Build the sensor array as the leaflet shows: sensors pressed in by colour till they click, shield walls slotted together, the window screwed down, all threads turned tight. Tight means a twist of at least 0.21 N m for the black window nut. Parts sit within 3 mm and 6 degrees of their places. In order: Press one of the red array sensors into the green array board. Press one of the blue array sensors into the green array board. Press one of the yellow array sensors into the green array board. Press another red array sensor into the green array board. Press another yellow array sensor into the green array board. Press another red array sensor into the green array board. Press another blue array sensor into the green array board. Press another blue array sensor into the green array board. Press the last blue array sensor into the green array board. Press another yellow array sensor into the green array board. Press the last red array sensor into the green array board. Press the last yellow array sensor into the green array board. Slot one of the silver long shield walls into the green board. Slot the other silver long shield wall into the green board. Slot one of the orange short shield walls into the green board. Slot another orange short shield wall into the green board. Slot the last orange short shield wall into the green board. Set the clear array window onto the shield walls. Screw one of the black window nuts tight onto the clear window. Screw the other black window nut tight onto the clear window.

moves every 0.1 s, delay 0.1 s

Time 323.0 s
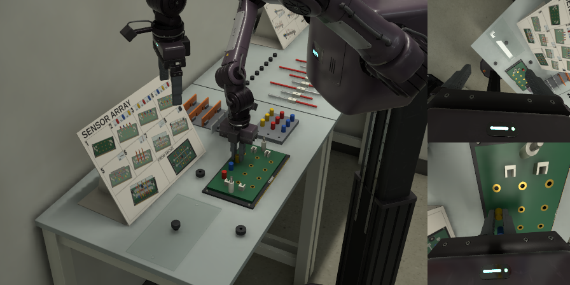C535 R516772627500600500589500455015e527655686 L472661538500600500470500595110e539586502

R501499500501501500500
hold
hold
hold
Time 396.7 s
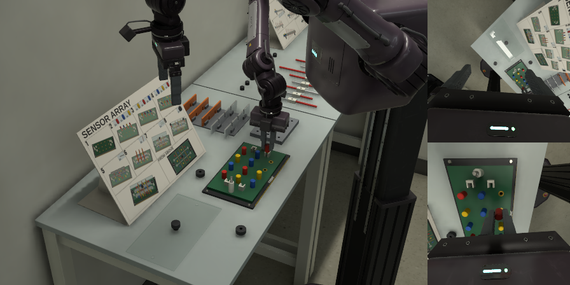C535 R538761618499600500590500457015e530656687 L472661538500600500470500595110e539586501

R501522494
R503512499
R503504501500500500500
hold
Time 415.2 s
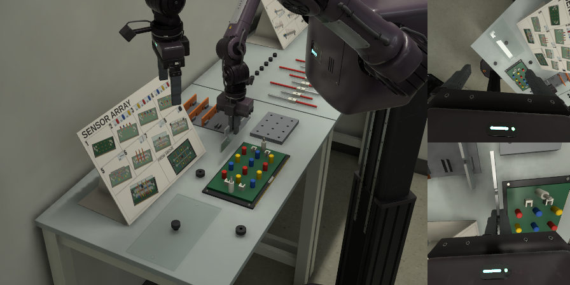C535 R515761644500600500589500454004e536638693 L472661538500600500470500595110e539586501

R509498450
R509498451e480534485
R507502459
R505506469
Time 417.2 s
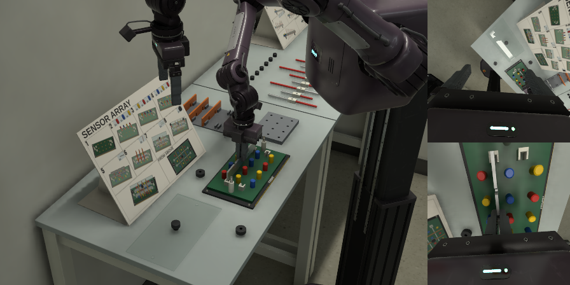C535 R519767620500600500589500454004e527657685 L472661538500600500470500595110e539586501

R501504500
R501504499
R501503499
R501503499
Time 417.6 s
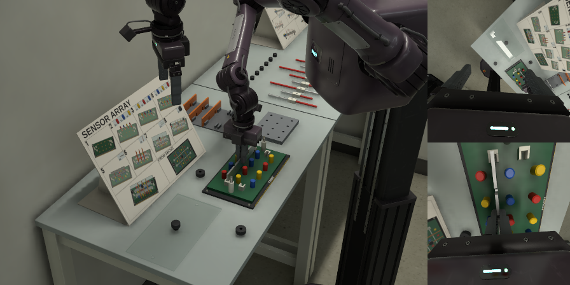C535 R519769620500600500589500454004e526658684 L472661538500600500470500595110e539586501

R501503499
R501502499
hold
hold
hold
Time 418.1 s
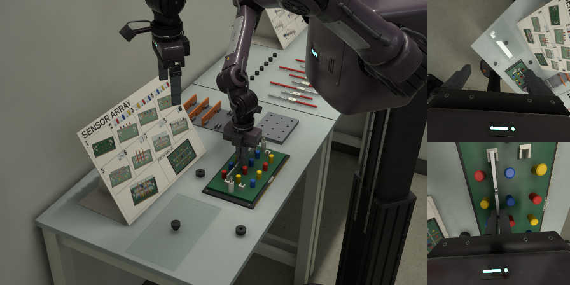C535 R519770620500600500589500454004e526659684 L472661538500600500470500595110e539586501

hold
R501501499
hold
hold
R501499499
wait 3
R501499500500500500510
R501499500500500500508
hold
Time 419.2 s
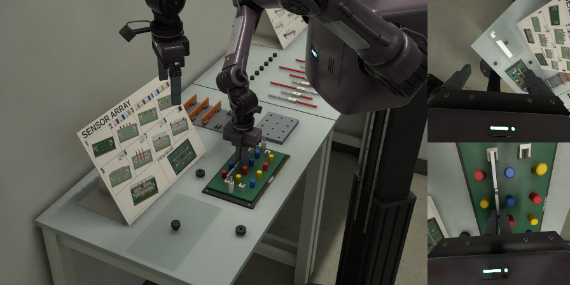C535 R519770620500600500589500454004e526659684 L472661538500600500470500595110e539586501

hold
hold
hold
R502496500
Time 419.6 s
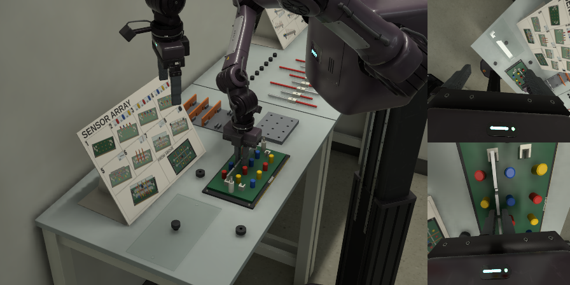C535 R519770620500600500589500454012e526659684 L472661538500600500470500595110e539586501

R502487502
R501481511
R500483528
R501489543
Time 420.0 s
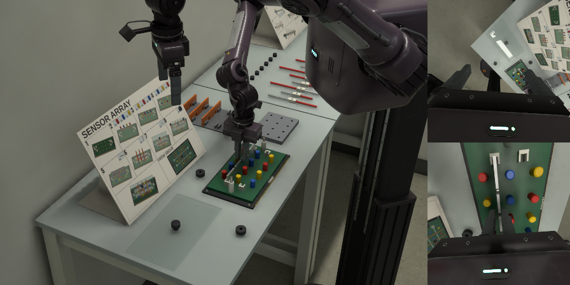C535 R519765623500600500589500454012e529651688 L472661538500600500470500595110e539586501

R502495549
R501498551
R500499551
R500499550
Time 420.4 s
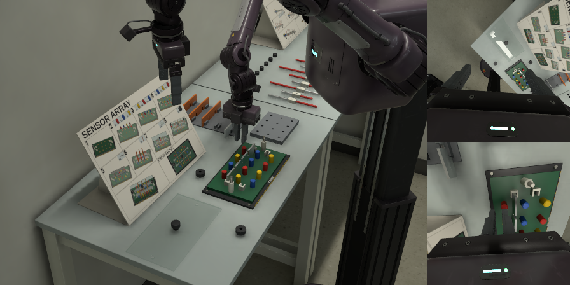C535 R519763645500600500589500454012e537635694 L472661539500600500470500595110e539586501

R501499550
R501499550
R501499551
R501501550
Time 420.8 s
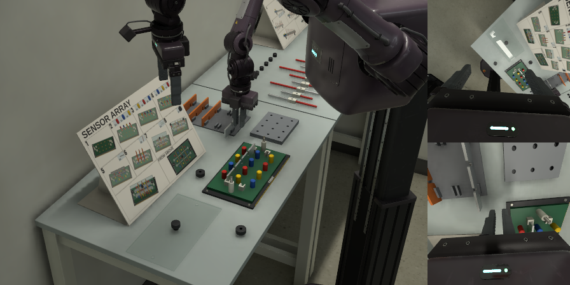C535 R518763668500600500589500454012e541625694 L472661538500600500470500595110e539586501

R500504547
R501507539
R501511524
R502511510
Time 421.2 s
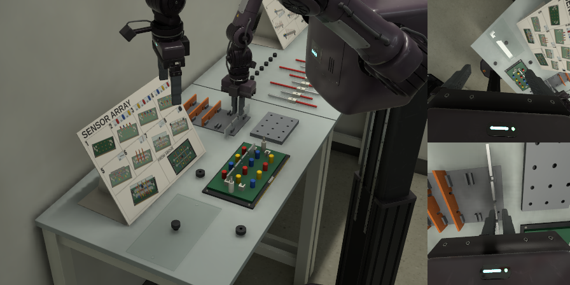C535 R518765687500600500589500454012e541624694 L472661539500600500470500595110e539586501

R502506502
hold
hold
hold
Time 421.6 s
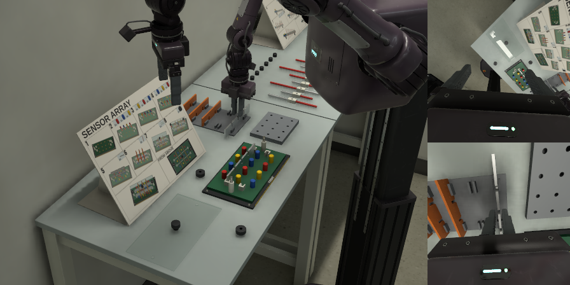C535 R518768688500600500589500454012e541626694 L472661538500600500470500595110e539586501

hold
hold
hold
R501498499
hold
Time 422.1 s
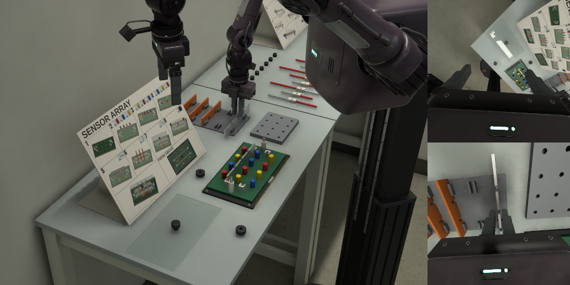C535 R518768688500600500589500454012e541626694 L472661538500600500470500595110e539586501

hold
hold
R501505500
R501511500
R501513499
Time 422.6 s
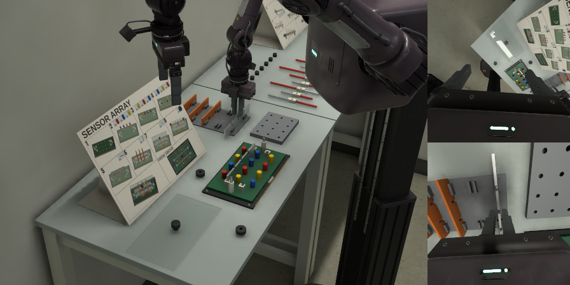C535 R518769688500600500589500454012e540628694 L472661538500600500470500595110e539586501

R501511499
hold
hold
R502499499
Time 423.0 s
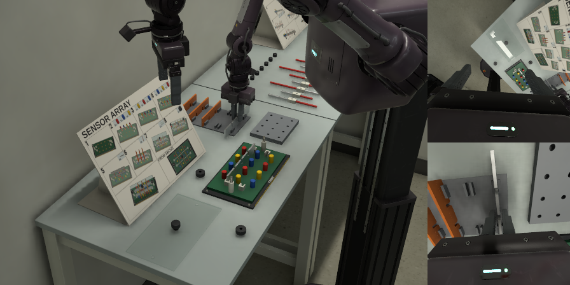C535 R518773688500600500589500454012e539631694 L472661538500600500470500595110e539586501

hold
hold
hold
R501499500500499500488
hold
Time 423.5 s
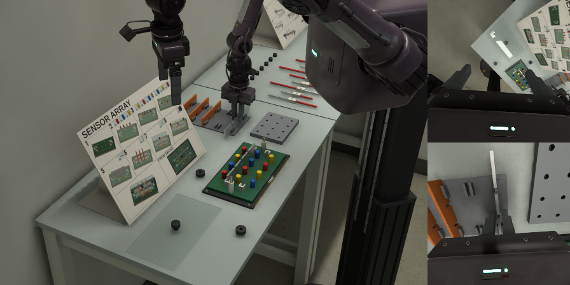C535 R518773688500600500589500454012e539631694 L472661538500600500470500595110e539586501

R501499499
hold
hold
hold
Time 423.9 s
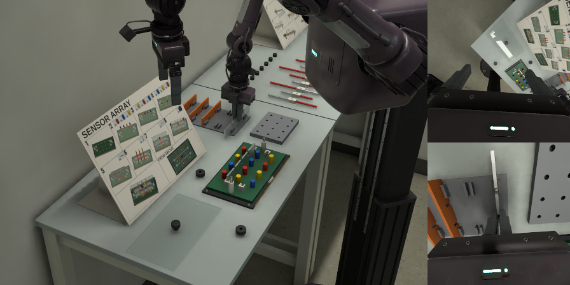C535 R518773688500600500589500455005e539631694 L472661538500600500470500595110e539586501

R501496499
R501491499
R501482500
R501472500
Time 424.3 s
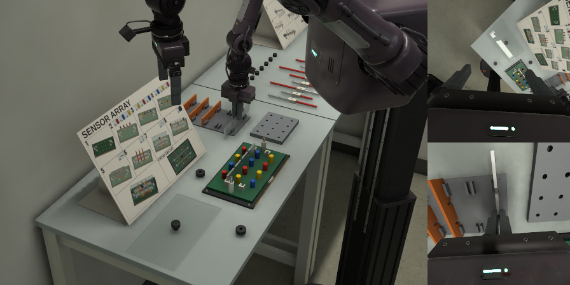C535 R518770688500600500589500455005e540627694 L472661538500600500470500595110e539586501

R502464494e514473500
R504460485
R506467472
R508482459
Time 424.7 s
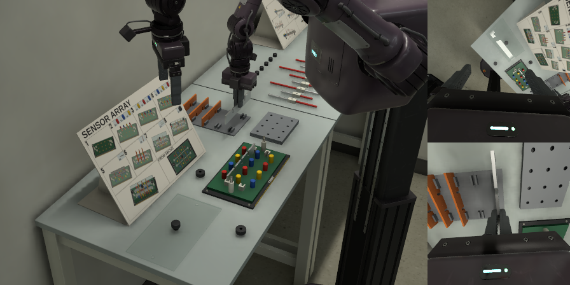C535 R519756684500600500589500454004e545617694 L472661538500600500470500595110e539586501

R508494451
R508498448
R508499448
R508500449
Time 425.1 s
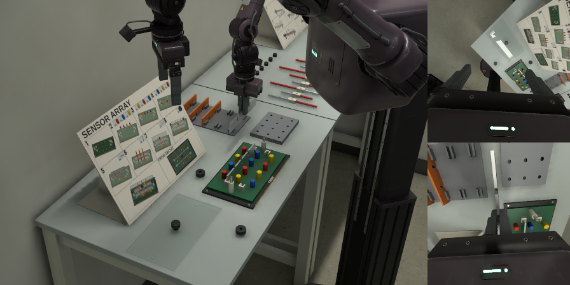C535 R522753660500600500589500454004e544619694 L472661538500600500470500595110e539586501

R510500449
R510499448
R509499448
R509499448
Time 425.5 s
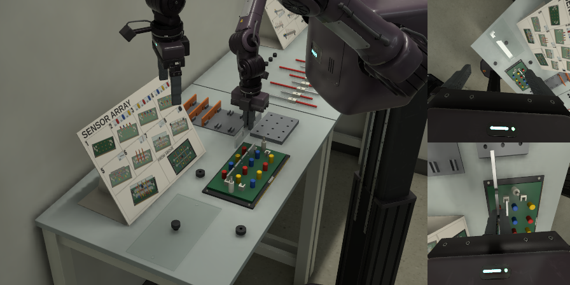C535 R526753637500600500589500455004e538633694 L472661538500600500470500595110e539586501

R509502449
R508506450
R506514460e478548477
R505525476e486534481
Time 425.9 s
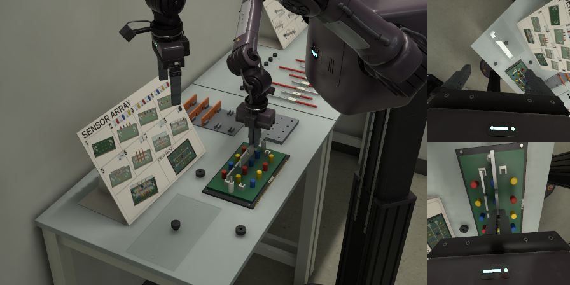C535 R529756617500600500589500455004e528655686 L472661538500600500470500595110e539586501

R504525489
R503516497
R502507500
R501502500
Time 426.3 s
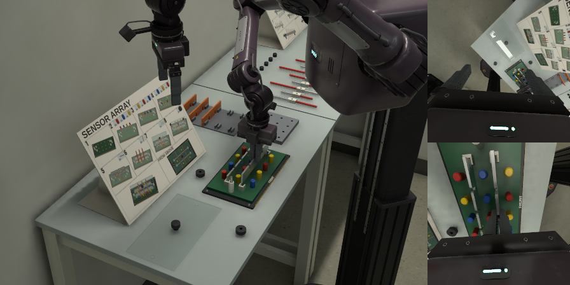C535 R529764614500600500589500454004e527661683 L472661538500600500470500595110e539586501

hold
hold
R501500498
R501501498
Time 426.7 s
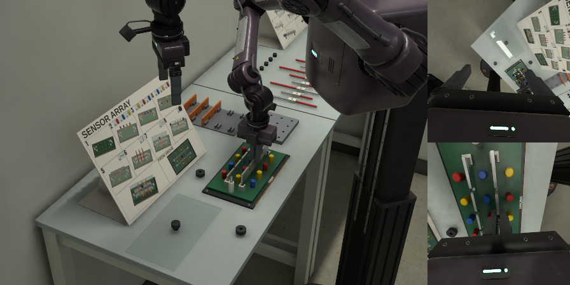C535 R529765614500600500589500455004e527661683 L472661538500600500470500595110e539586501

R501503499
R501504499
R502503500
R503502501
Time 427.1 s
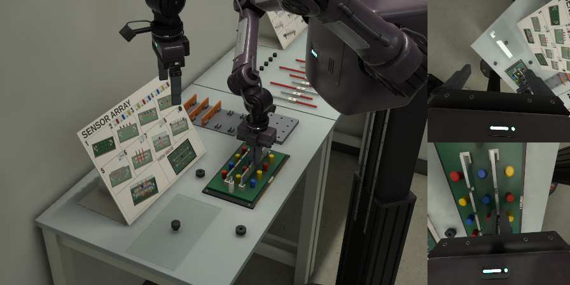C535 R529766613500600500589500454005e527662683 L472661538500600500470500595110e539586501

R503501503
R503502502
R502503500
R501503500
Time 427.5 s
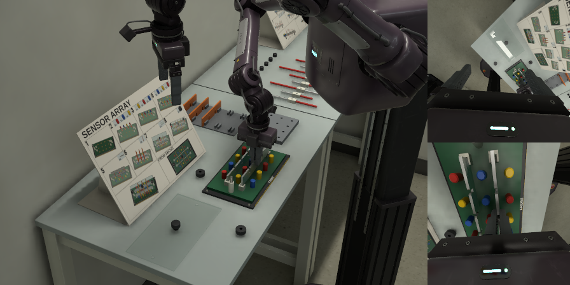C535 R530767614500600500589500455004e527662683 L472661538500600500470500595110e539586501

R501504499
R501504499
R501504499
R501504499
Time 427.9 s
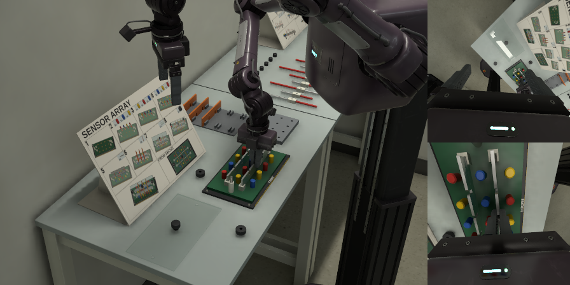C535 R530769614500600500589500455004e527663682 L472661538500600500470500595110e539586501

hold
R501500499
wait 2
R501500499500500500510
R501500499500500500508
hold
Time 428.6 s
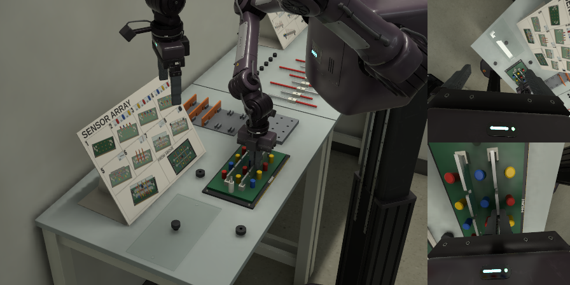C535 R530770614500600500589500454004e527664682 L472661538500600500470500595110e539586501

hold
hold
hold
R500494501
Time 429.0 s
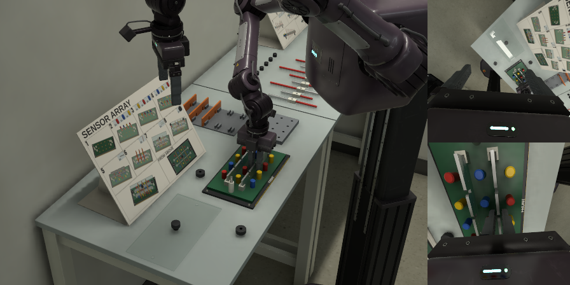C535 R530770614500600500589500455012e527664682 L472661538500600500470500595110e539586501

R499484503
R494479512
R485483527
R479490539
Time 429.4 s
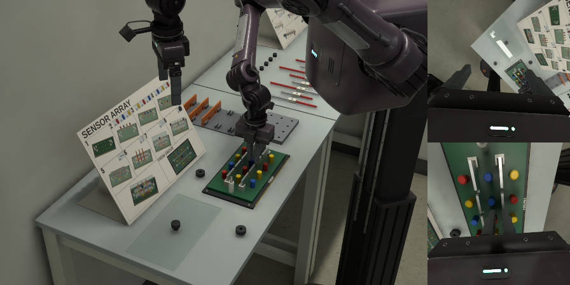C535 R526763620500600500589500454012e529655687 L472661538500600500470500595110e539586501

R477496543
R475499544
R475499544
R476499543
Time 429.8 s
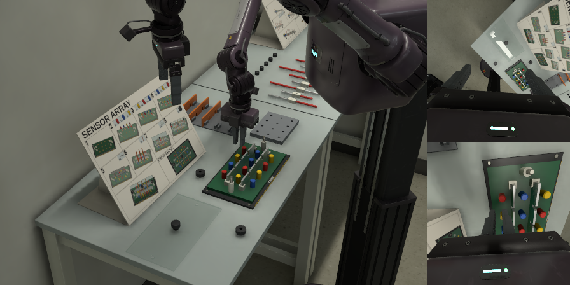C535 R514762639500600500589500455012e534641692 L472661539500600500470500595110e539586501

R476499543
R475499544
R475499544
R476499544
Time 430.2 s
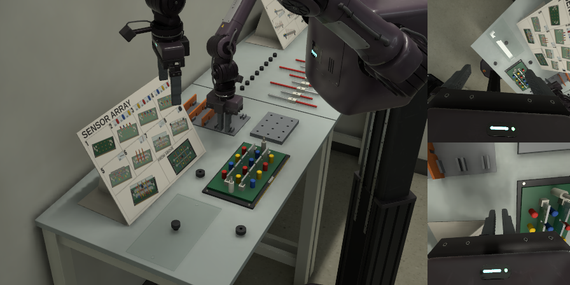C535 R503762659500600500589500455012e537635694 L472661538500600500470500595110e539586501

R476499544
R475499544
R476499543
R476499543
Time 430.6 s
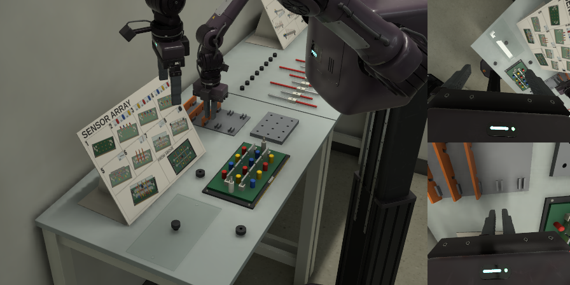C535 R492762679500600500589499455012e537634694 L472661538500600500470500595110e539586501

R475499543
R476499543
R476498543
R477500542
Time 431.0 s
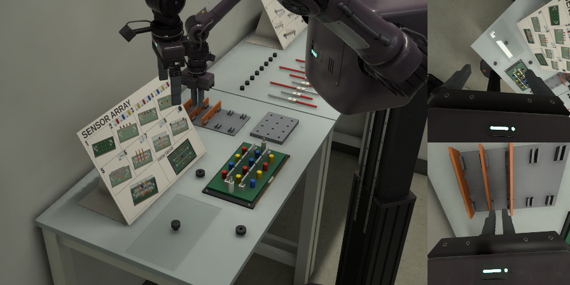C535 R480762698500600499589500455012e534640692 L472661538500600500470500595110e539586501

R478505540
R483509531e479526484
R492512517e483521486
R496509506
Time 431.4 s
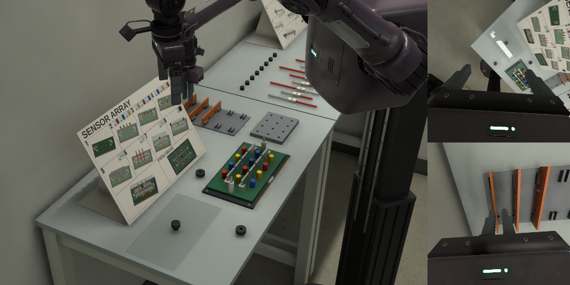C535 R472766712500600499589499455012e527650687 L472661539500600500470500595110e539586501

R502504501
R502499500501501501500
hold
hold
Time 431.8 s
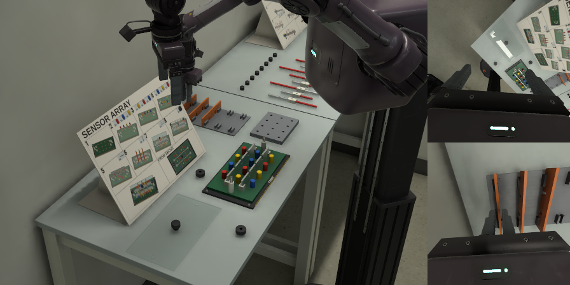C535 R472768712500600500589500454012e526651687 L472661538500600500470500595110e539586501

R501505499
R501511499
R502508499
hold
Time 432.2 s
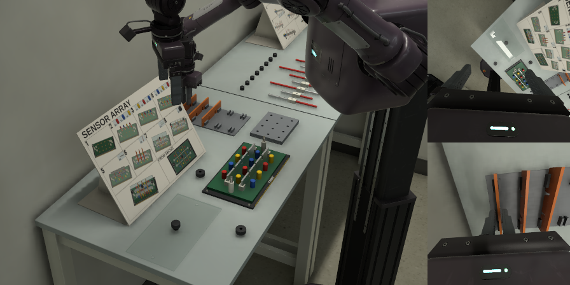C535 R472771712500600500589500454012e525654685 L472661538500600500470500595110e539586501

hold
hold
R502499499
R502499499500500500488
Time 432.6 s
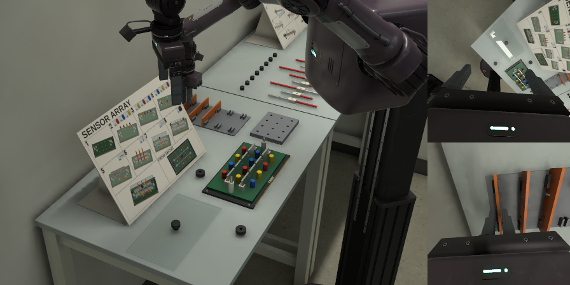C535 R472771712500600500589500454012e525654685 L472661538500600500470500595110e539586501

hold
hold
hold
hold
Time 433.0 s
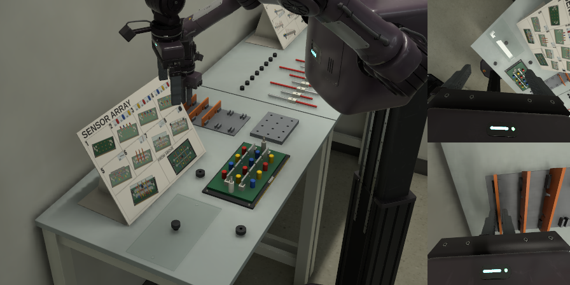C535 R472771712500600500589500454005e525654685 L472661538500600500470500595110e539586501

hold
R502498499
R502493499
R502486498
R504478493500497500500
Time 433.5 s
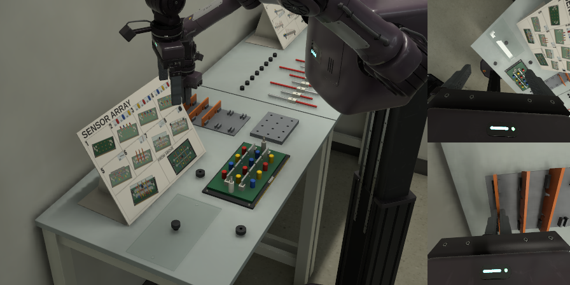C535 R472770712500600500589500454004e526652686 L472661538500600500470500595110e539586501

R508473485500494500500
R515478471500488500500
R520486458500483500500
R522492451500480500500
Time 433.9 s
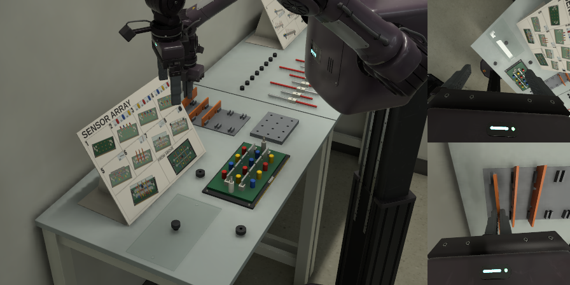C535 R476761703500600500594500467004e533640692 L472661538500600500470500595110e539586501

R522495450499479500500
R523497450499479500500
R522497451500480500500
R523496451500479500500
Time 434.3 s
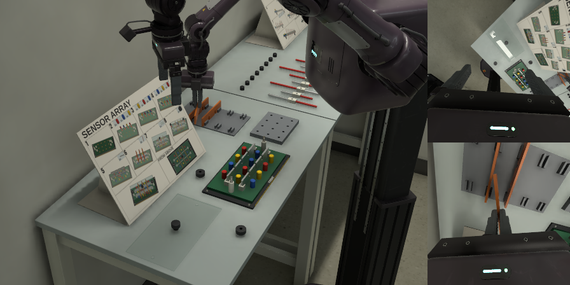C535 R485759681500600500600500498004e537634693 L472661538500600500470500595110e539586501

R523496451499479500500
R523496451500480500500
R522496451500480500500
R522496451500479500500
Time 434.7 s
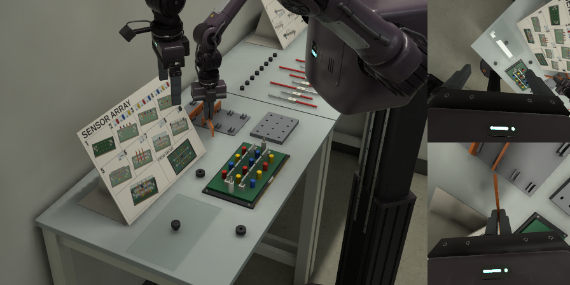C535 R495758660499600500596500529004e536635693 L472661538500600500470500595110e539586501

R522496450500479500500
R522496451500480499500
R522497451500480499500
R522497451500479500500
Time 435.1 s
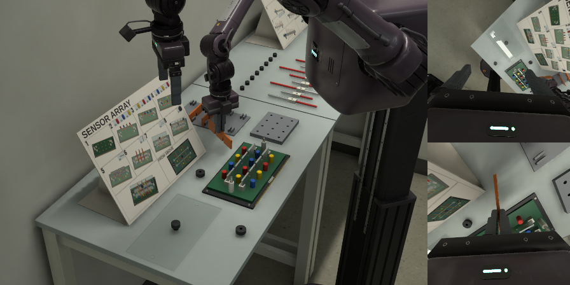C535 R504756639500600500582500557004e532643691 L472661538500600500470500595110e539586501

R523496451500479500500e482528487
R523496451499480500500e480530481
R521497452500480500500e477533477
R519501459500483500500
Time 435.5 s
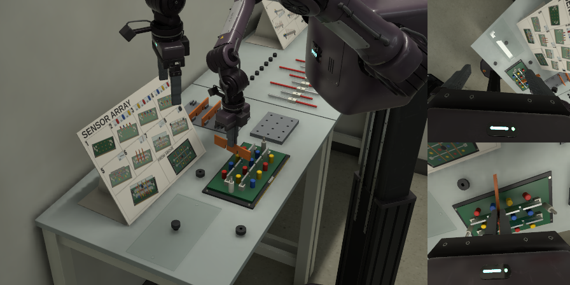C535 R514755617500600500560500580004e523656683 L472661538500600500470500595110e539586501

R515504468500487500500
R510507483500493500500
R504507495
R502504500500500500500
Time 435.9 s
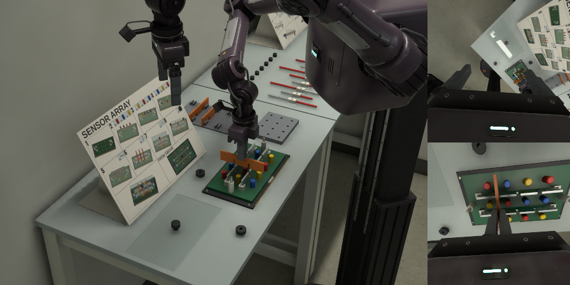C535 R519757606500600500546500589004e520664677 L472661538500600500470500595110e539586501

R501501500
hold
hold
hold
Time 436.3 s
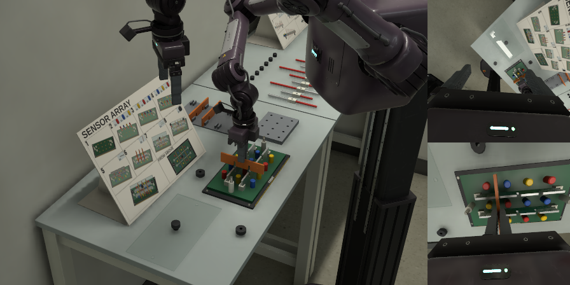C535 R519758606500600500546500589004e520664677 L472661539500600500470500595110e539586501

hold
hold
R502501500
R502503500
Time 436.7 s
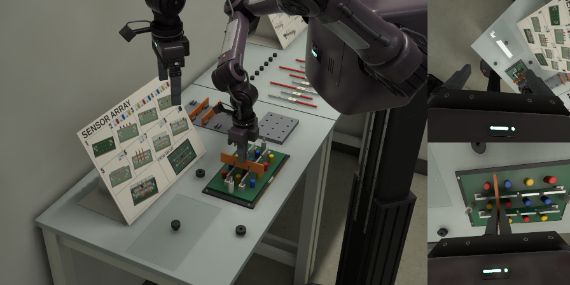C535 R519758606500600500546500589004e520664677 L472661538500600500470500595110e539586501

R501504499
R501504499
R502504499
R502504500
